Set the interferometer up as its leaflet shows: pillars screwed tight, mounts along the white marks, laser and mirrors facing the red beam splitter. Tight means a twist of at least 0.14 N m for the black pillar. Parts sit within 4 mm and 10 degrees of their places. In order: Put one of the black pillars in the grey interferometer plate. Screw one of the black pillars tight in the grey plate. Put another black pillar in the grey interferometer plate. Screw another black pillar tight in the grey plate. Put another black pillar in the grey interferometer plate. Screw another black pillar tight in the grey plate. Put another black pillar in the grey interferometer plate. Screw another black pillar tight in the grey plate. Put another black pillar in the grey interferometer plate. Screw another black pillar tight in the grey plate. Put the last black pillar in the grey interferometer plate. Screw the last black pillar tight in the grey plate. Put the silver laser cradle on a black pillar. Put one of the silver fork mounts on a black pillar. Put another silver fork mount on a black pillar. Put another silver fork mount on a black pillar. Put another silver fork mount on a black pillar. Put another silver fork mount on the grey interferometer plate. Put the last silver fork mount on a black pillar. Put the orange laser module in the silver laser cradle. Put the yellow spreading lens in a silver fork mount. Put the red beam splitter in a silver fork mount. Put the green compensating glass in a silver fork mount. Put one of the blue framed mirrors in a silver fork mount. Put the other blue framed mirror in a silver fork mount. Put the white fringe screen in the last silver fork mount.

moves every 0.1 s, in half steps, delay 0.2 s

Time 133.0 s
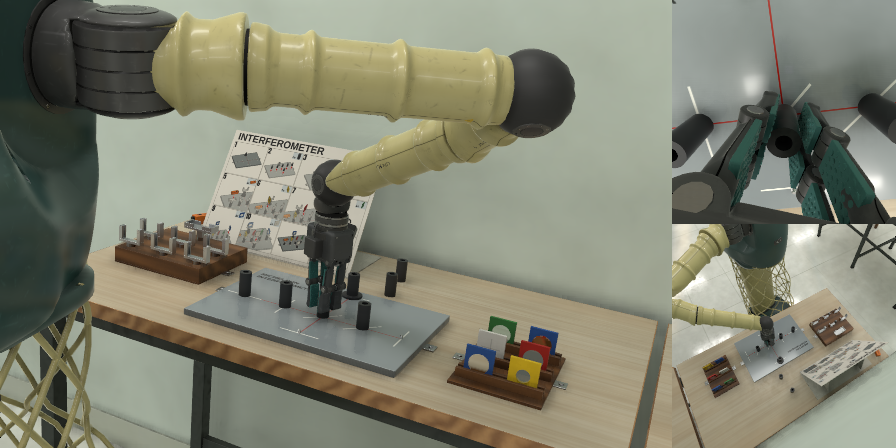C516 R507636595500600500547500412021e566522507

R498500501500600500500e499514492
R498500501500600500500
R498500501500598500500
R498500501500598500500
R498500501500600500500
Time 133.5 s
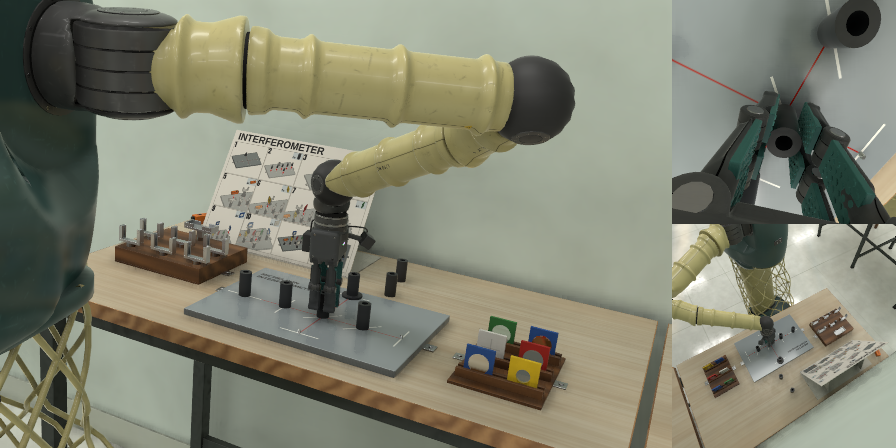C516 R507636595500600500456500410021e566524506

R498500501501600502500e499512492
R498500501501598502500
R498498501500598500500
R496498501500600500500
R496498501500600500500
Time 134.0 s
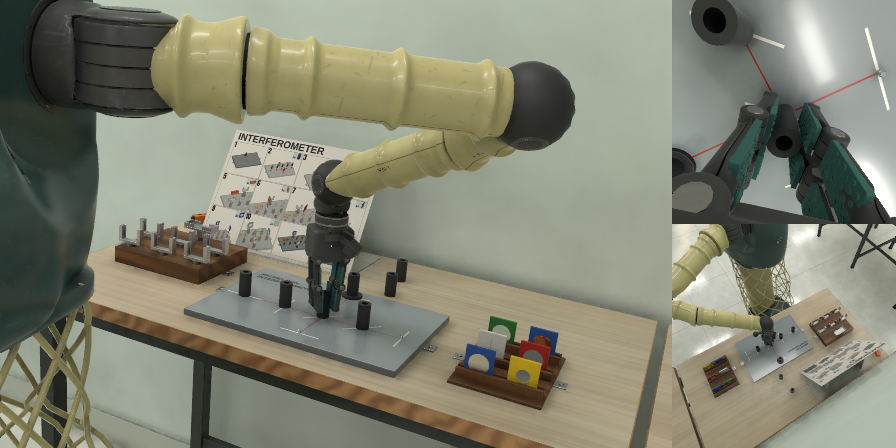C516 R507636595500600500401500483021e566526505

R498498501500598500500e501510491
R498498501500598500500
R498498501500600500500
R496498501500600500500
R496498501500598500500
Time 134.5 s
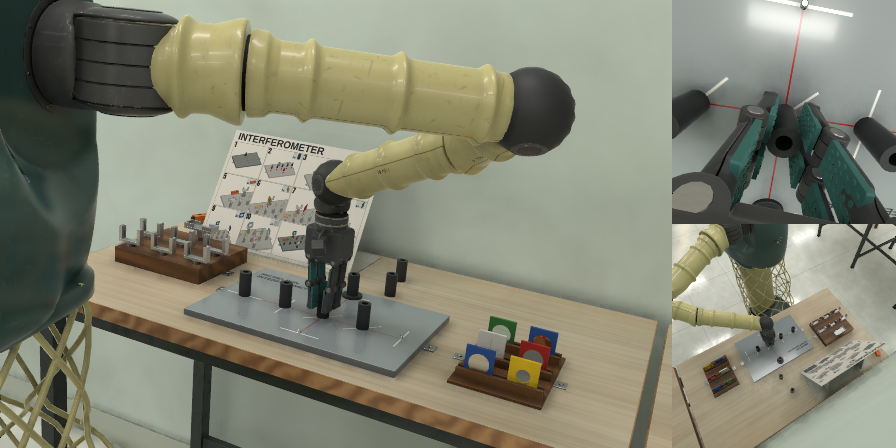C516 R507636595500600500423500564021e566528504

R496498501500598500500e501506496
R496498501500600500500
R496498501500600500500
R496498501500598500500
R496498501500586500500e500512494
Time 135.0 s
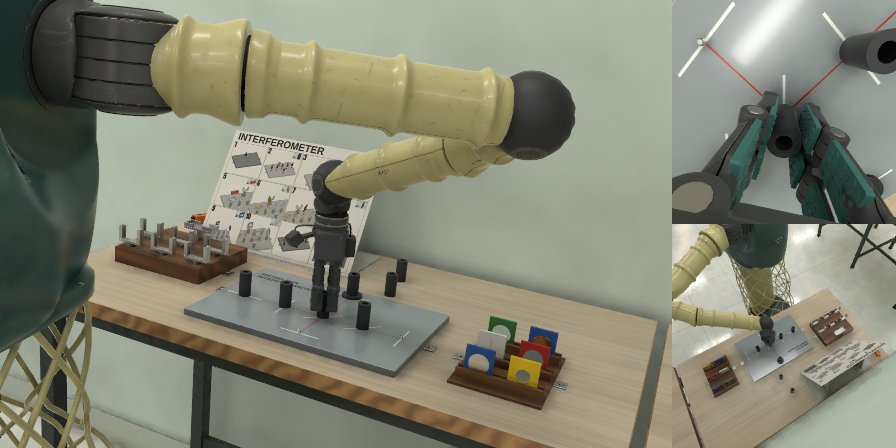C516 R507636595500600500517500599021e566529504

R496498501500548500500
R496498501500514500500
hold
hold
R496498501500456500514
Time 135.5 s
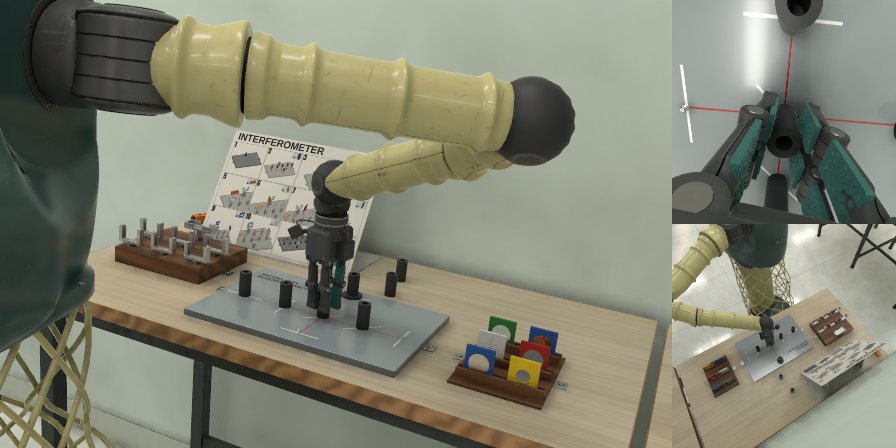C516 R507636595500600500562500578021e566530503

R496498501500414500513
R496498501500402500500
R498500501500400500500
R500500500500400500500
R500498500500400500500
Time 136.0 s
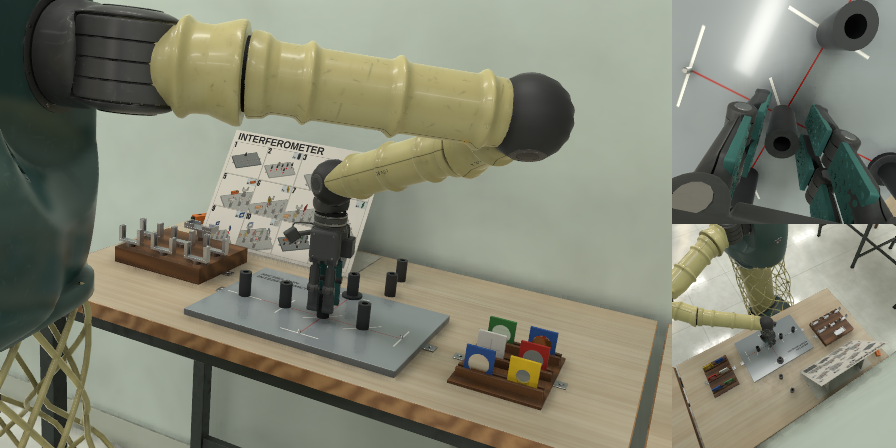C516 R506636595500600500507500600034e566529504

R499498498500402500500e499502498
R499498498500402500500
R499500498500400500500
R498500501500400500500
R498500501500402500500
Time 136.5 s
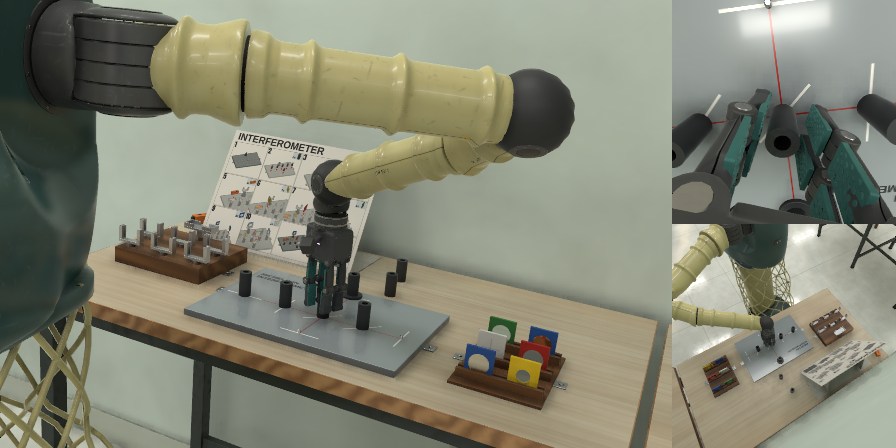C516 R507636595500600500423500563034e566527504

R498498501500402500500
R500498500500402500500e499498503
R500500500500400500500
R500500500500400500500
R498498501500402500500
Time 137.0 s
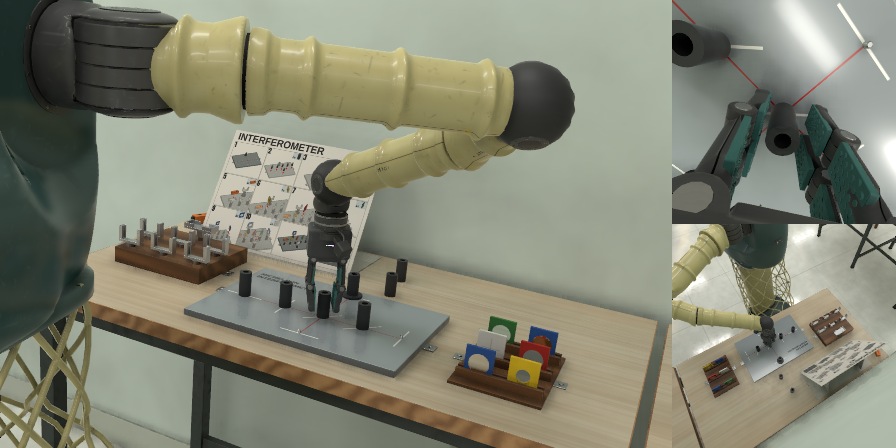C516 R507636595500600500403500474034e566526505

R498498501500402500500e499500503
R500500500500400500500
R500500500500402500500
R500498500500402500500
R497498499499402498500
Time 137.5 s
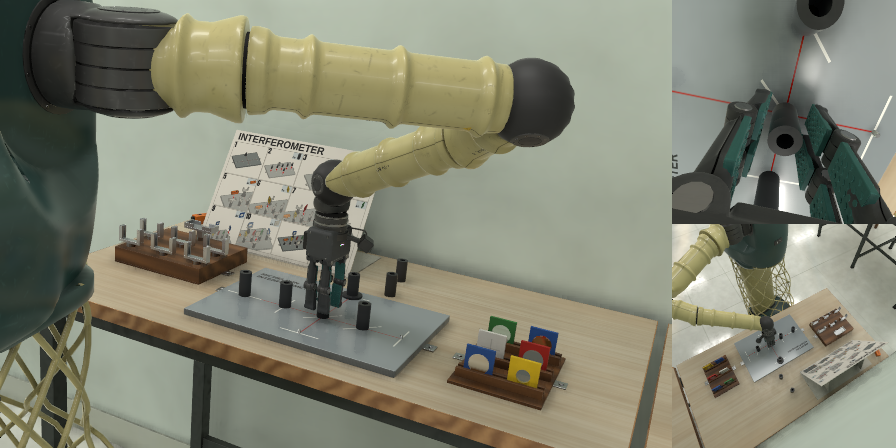C516 R507636595500600500465500406034e566524506

R498498501502400499500e499494503
R498500501500400500500
R500500500500402500500e499496504
R498498501500402500500
R497498499500402500466
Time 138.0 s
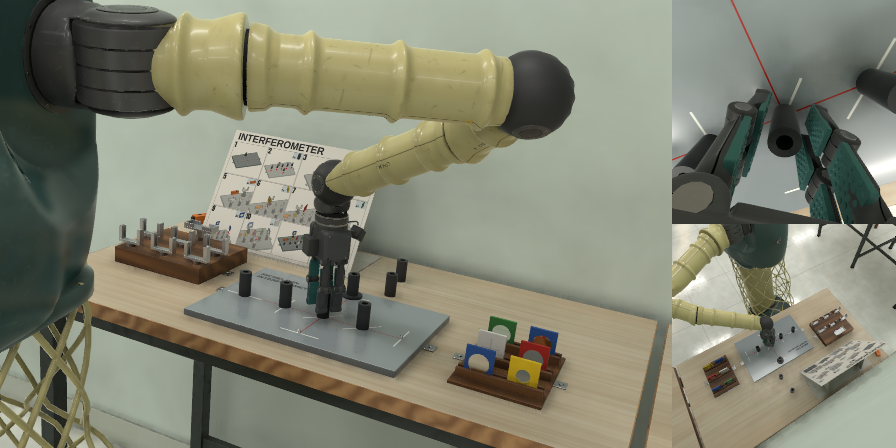C516 R507636595500600500548500412034e566522507

R497500499499454498500
R500500500499536498500e501510497
R498500501500586500500
R498500501500600500500
R498500501500602500500
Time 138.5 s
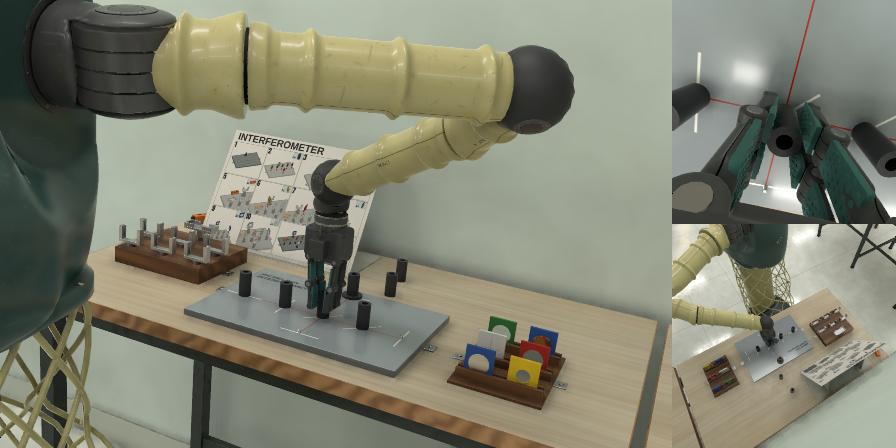C516 R507636595500600500577500436021e566522507

R498500501500600500500
R498500501500600500500
R498500501502600499500
R498500501502600499500
R498500501500600500500e500516487
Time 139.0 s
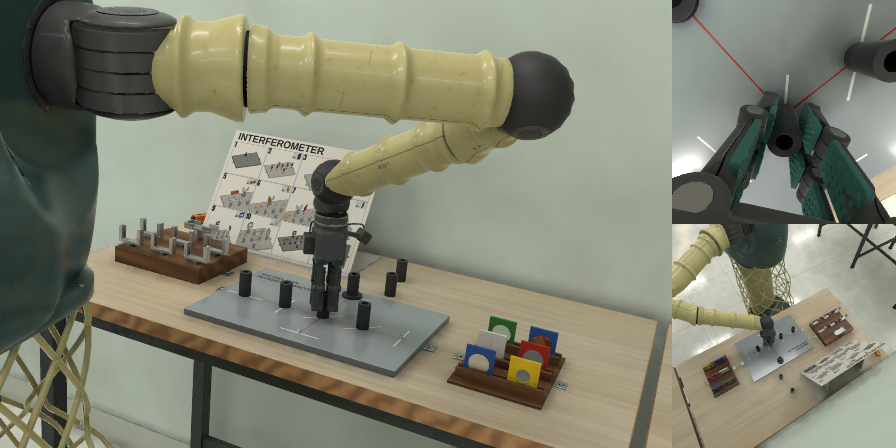C516 R507636595500600500491500400021e566523507

R498500501500600500500
R498500501502600499500
R498498501502600499500
R498498501502600499500
R498498501502600499500
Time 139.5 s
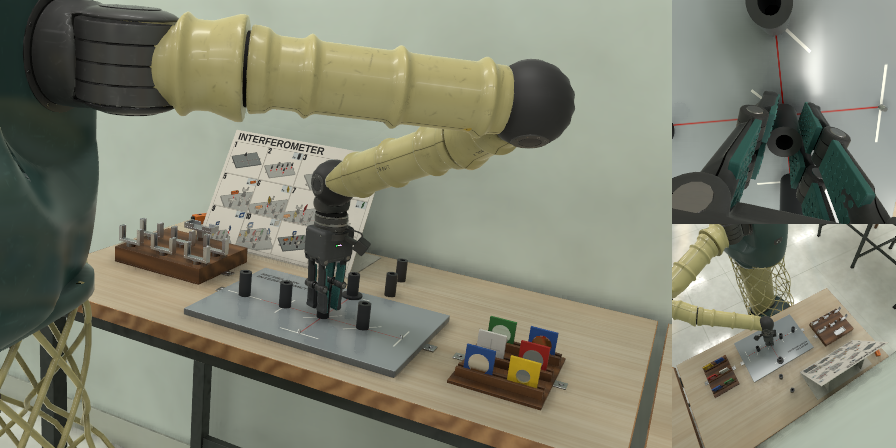C516 R507636595500600500413500450021e566525506

R498498501502600499500e499510496
R496498501500600500500
R496498501500600500500
R496498501500598500500
R496498501500600500500e500512494
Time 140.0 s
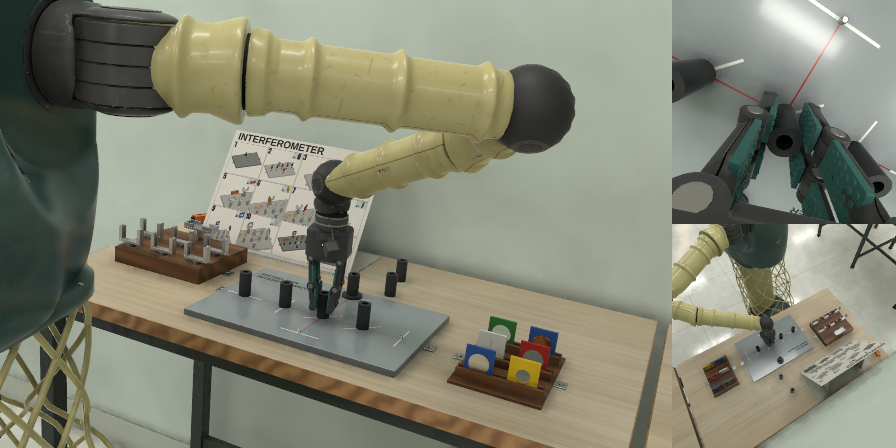C516 R507636595500600500409500542021e566527505

R496498501500602500500
R496498501500602500500
R496500501500602500500
R496500501502602499500
R496498501500592500500
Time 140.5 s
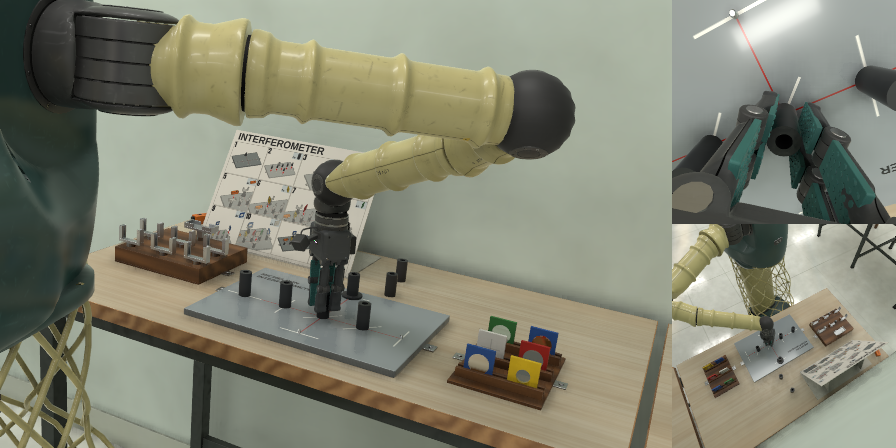C516 R507636595500600500481500598022e566529504

R496498501500582500500
R496498501502564499500e499510496
R496498501500544500500
R496498501500528500500
R496498501500518500500
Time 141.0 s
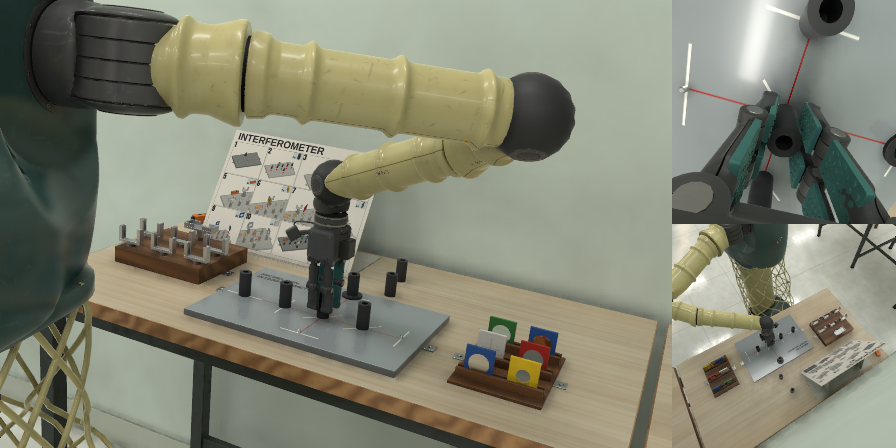C516 R507636595500600500552500585021e566530503

R496498501500514500500
R496498501500510500500
hold
hold
R498498501500458500515
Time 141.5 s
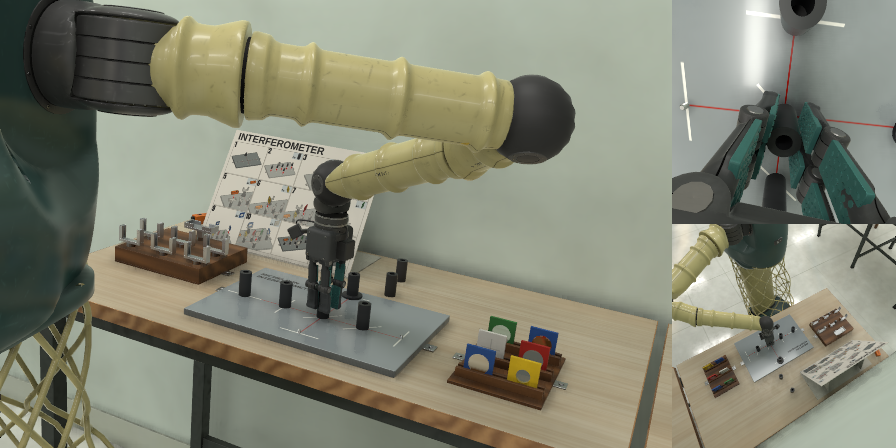C516 R507636595500600500561500579021e566530503

R498498501500416500513
R498500501500402500500
R498500501500400500500
R498500501500400500500e501500497
R500498500500402500500
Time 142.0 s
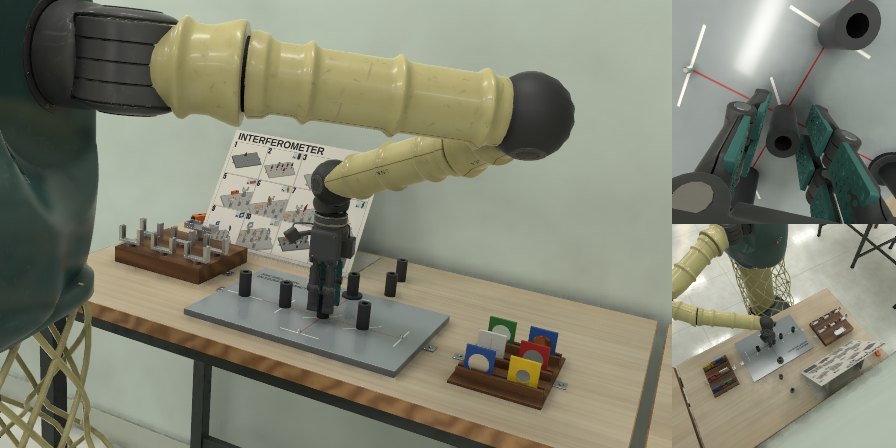C516 R507636596500600500507500600035e566528504

R499500498500402500500
R498500501500402500500
R498498501500426500466
R500498500500502500500
R500498500500570500500
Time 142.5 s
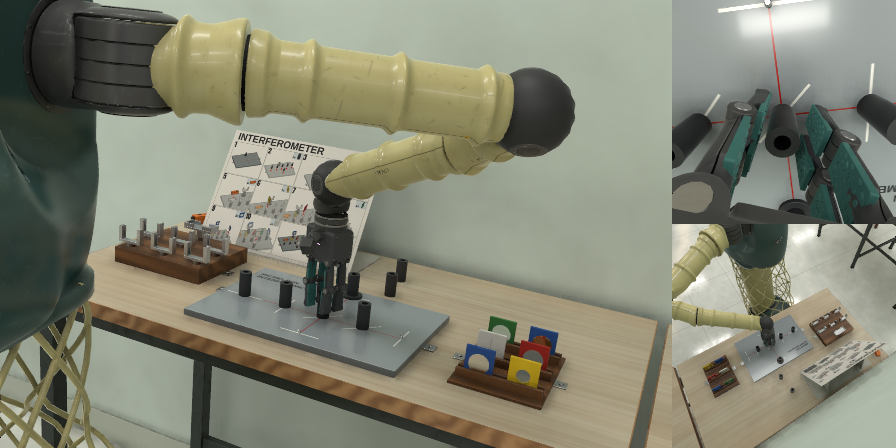C516 R506636596500600500424500565034e566527505

R496498501500596500500e499510498
R496498501500602500500
R498498501500602500500
R496498501502604499500
R496498501502594499500
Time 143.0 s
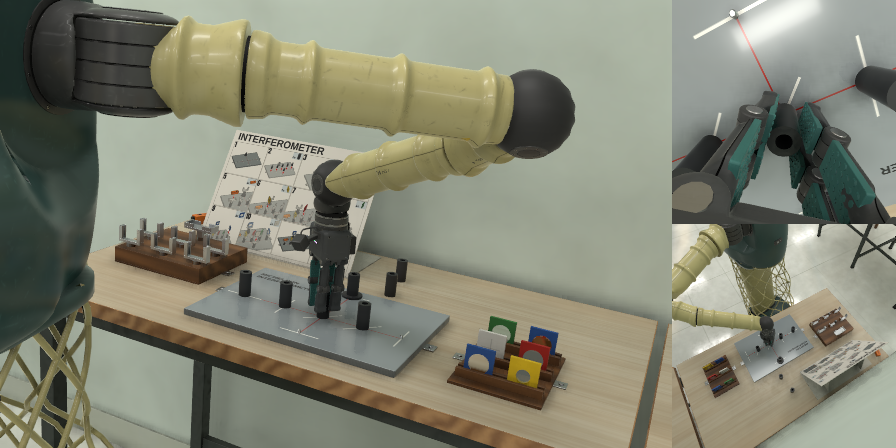C516 R507636595500600500472500596022e566528504

R496500501500582500500e499510498
R496498501500564500500
R496498501501544502500
R496498501501528502500
R496500501500520500500
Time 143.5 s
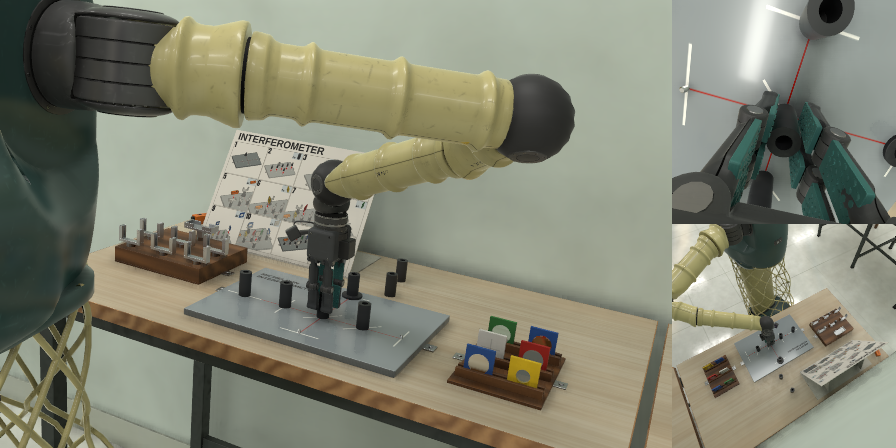C516 R507636595500600500552500585021e566530503

hold
R496500501500510500500
hold
hold
R498500501500458500515
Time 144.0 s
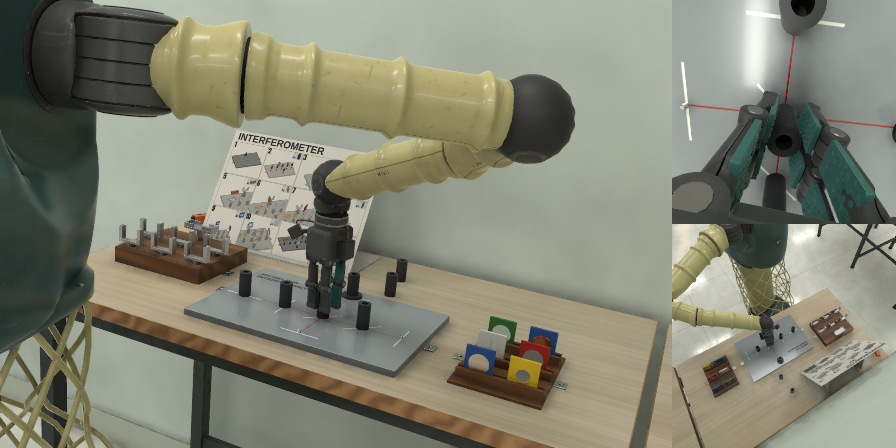C516 R507636595500600500561500580021e566530503

R498498501500416500513
R498498501500402500500
R498500501500400500500e500500500
R498500501500400500500
R499500498500402500500
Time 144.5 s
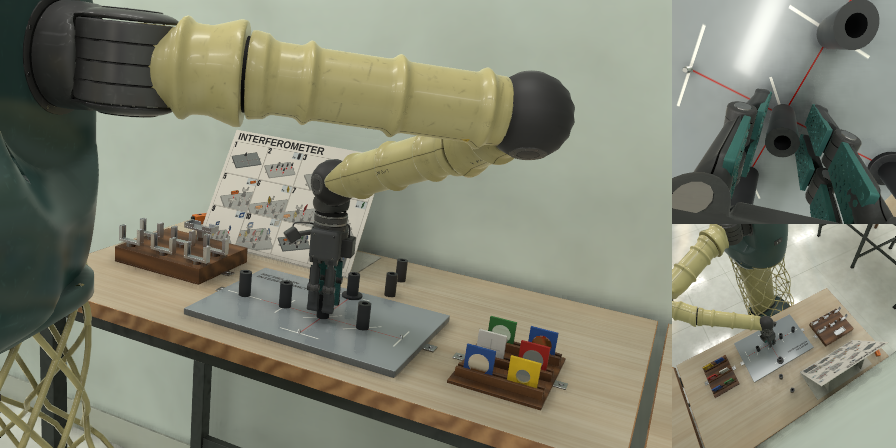C516 R506636595500600500507500600034e566529504

R500498500500402500500
R498498501500400500500
R498498501500400500500e500500500
R500500500500402500500
R500500500500402500500
